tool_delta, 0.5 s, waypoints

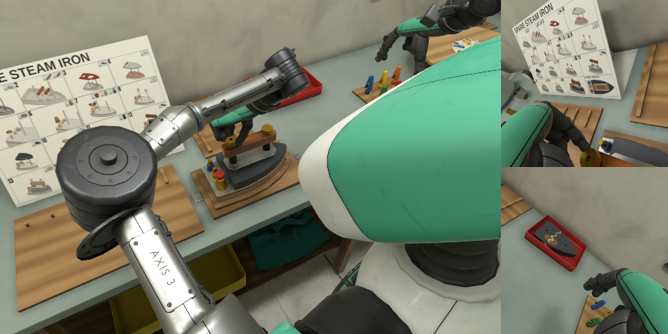R 322 413 652, 0 100 1, -45 -1 89, 96, tips 15 -12 123, 24 106 124, 6 106 125, -10 40 66, -21 39 59. L -51 500 529, -5 100 2, 96 5 -28, 9, tips 15 -31 124, 15 -64 125, 7 -45 63, -10 -43 56, -22 -42 51. Base. Camera 655, -1 75 67, 100 2 0

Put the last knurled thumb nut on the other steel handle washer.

R500500500t501499500m500500500r500500500l500500500 L501500502500502536491t503485495i502515495m500501500r500500501l500500500 B500500500
